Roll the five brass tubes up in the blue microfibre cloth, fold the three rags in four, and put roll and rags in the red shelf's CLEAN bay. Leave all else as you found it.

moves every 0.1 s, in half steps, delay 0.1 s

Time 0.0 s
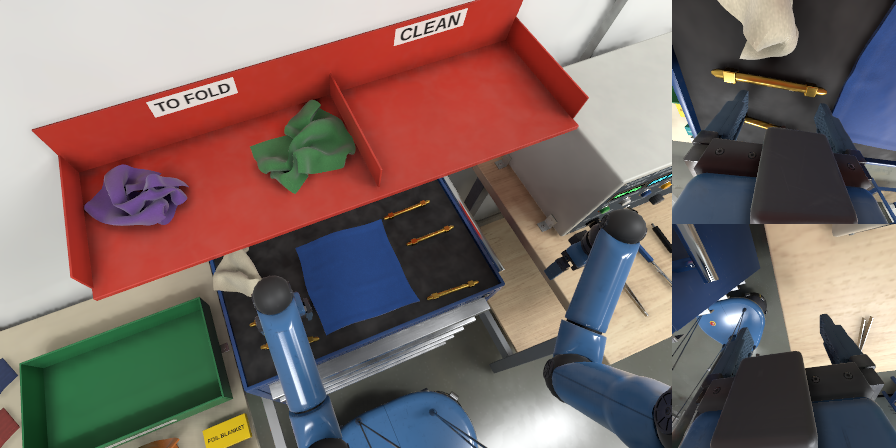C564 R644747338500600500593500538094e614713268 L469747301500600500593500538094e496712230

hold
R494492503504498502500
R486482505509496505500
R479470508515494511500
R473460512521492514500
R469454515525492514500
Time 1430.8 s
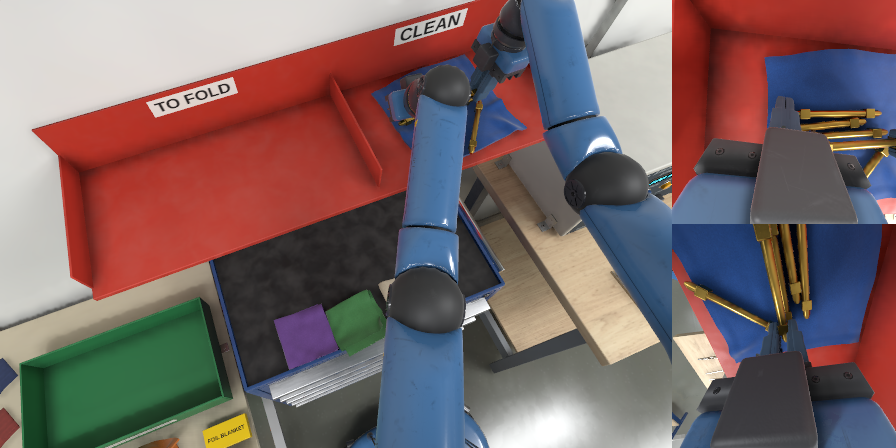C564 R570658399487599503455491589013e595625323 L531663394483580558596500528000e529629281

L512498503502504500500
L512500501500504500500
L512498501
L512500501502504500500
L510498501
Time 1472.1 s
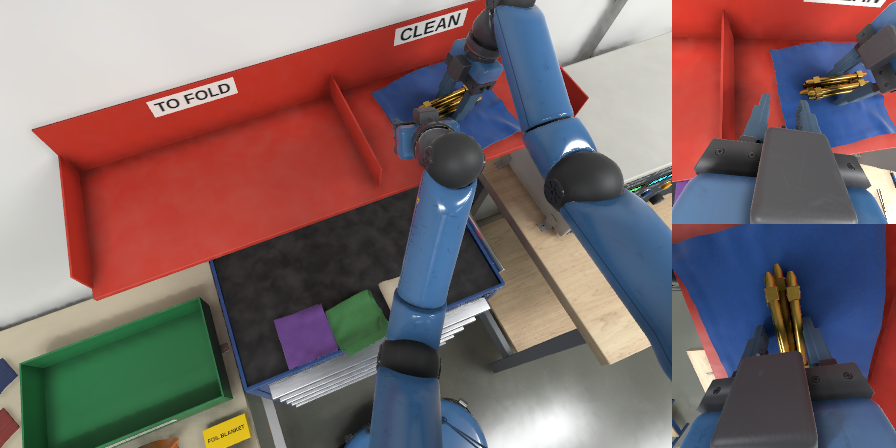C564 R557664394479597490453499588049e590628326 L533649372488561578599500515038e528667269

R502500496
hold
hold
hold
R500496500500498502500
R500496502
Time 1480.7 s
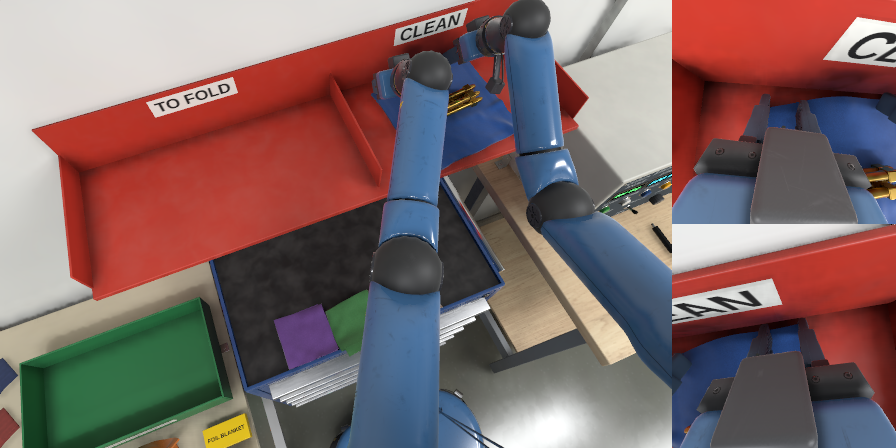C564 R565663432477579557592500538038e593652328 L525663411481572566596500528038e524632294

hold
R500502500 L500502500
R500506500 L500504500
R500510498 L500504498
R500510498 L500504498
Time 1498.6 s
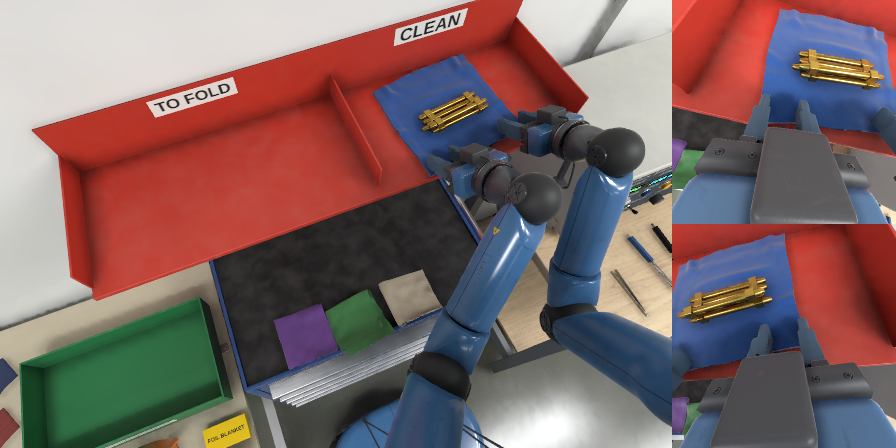C564 R587663385466556575591500541038e609692291 L549663364462557573589500546038e541676264

hold
hold
R500510502498500500497 L500504502500500500497
R498512500 L502504504
R494512499 L505504506
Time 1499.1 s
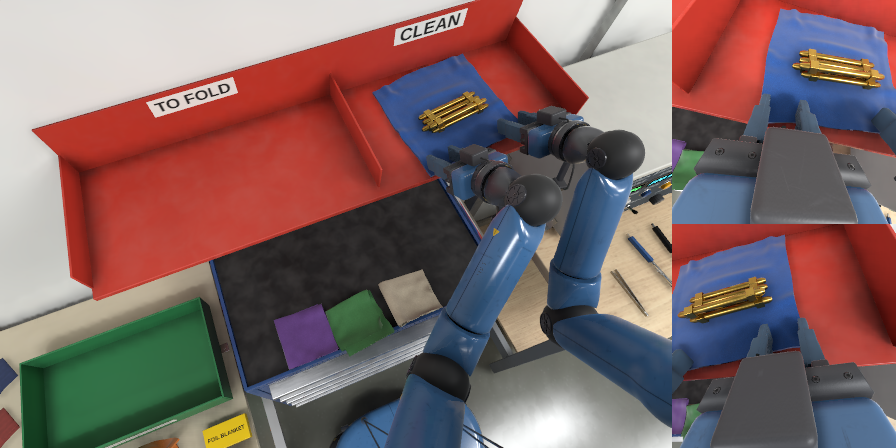C564 R587663385466555576591500541038e609692291 L549663363462557573589500546038e541676263

R492512499 L507504505
R492512499 L507504505
R492512501496498498497 L507504507498500500497
R492512499 L507506507
R492512499496500500497 L507506507500500498497
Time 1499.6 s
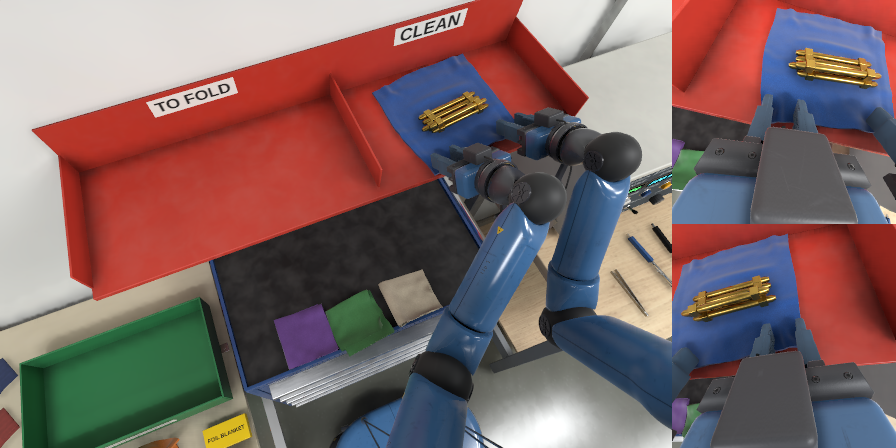C564 R585663384466556576591499541032e608693290 L551663364462557573589500546032e542675264

R492512501 L507504505
R494512501496500498497 L505506506498500500497
hold
R498512504496500500497 L500506504498500500497
hold
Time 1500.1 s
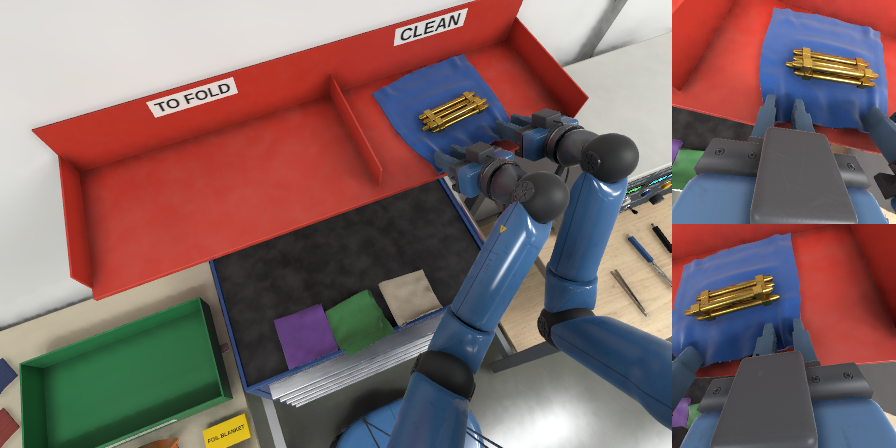C564 R584663384466556576591500541024e607693290 L552663365462557573589500546023e543675264

R500512504496498498497 L500506504498500498497
hold
R500512504498500498497 L500506504498500500497
hold
R500512504496500500497 L500506504498502500497
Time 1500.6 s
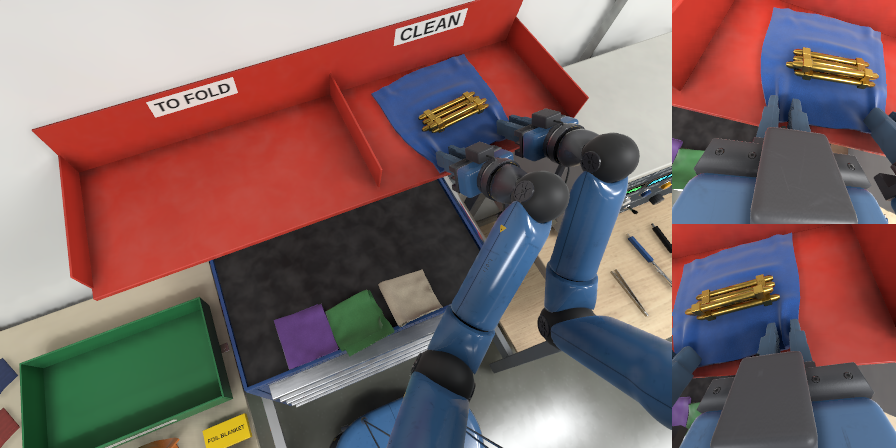C564 R584663384466556576591500542019e607693290 L552663365462557573589500546018e543675264

hold
R500512504498500498497 L500506504500500500497
hold
R500512504496500500497 L500506504498500500497
hold
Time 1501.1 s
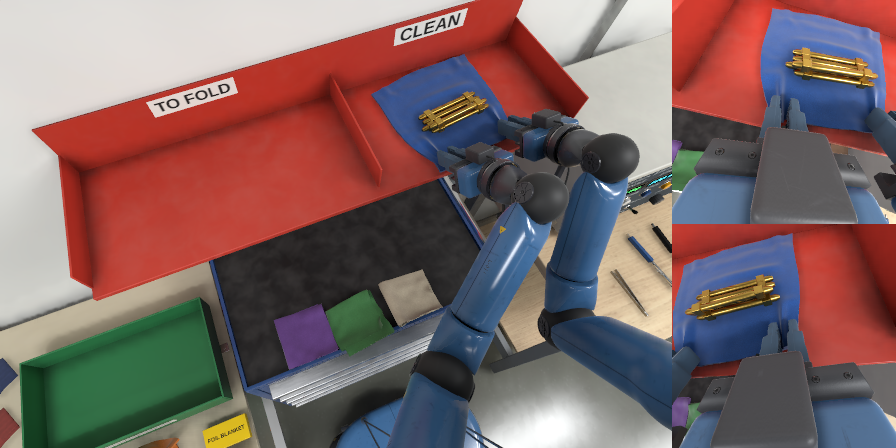C564 R584663384465555576591500542013e607693290 L552663365462556573589500546010e542675264

R500512504496500498497 L500506504498500498497
hold
L500506504498500500497
R500512504498500498497
R500510504
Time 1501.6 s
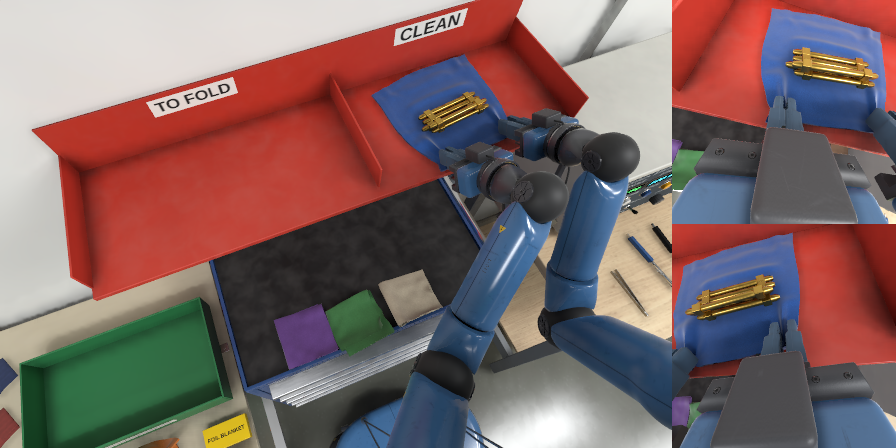C564 R584663384465556575591500542009e608693290 L552663365462557573589500546004e542675264

hold
hold
R500510504496502500497 L500508504498500500506
hold
R500510504498500498500
hold
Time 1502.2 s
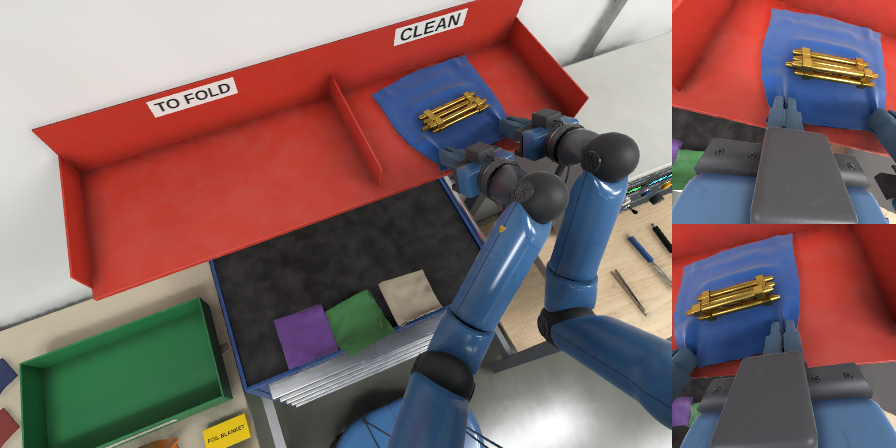C564 R584663384466556575591500541007e607693290 L552663365462557573589500546004e542675264

hold
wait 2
R500506504498500500497 L500504502498500498504
R502504504496500498500 L500502502
R502500504 L502498502
R502496502 L502494500498500500500
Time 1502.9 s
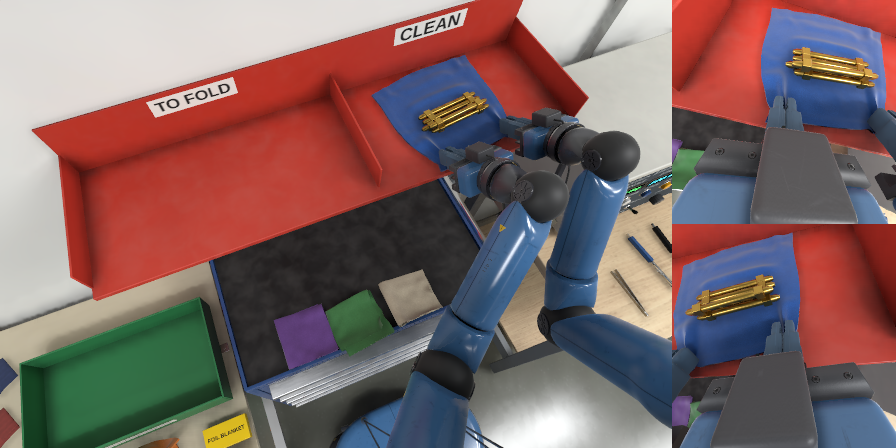C564 R584663384466557575591500542005e607692291 L552663365462557573589500546005e542675264

R504494498 L502492496
R505494493498500500500 L503492494
R505494490498500500504 L503494490
R505496488 L503496488
R503498490 L503498490
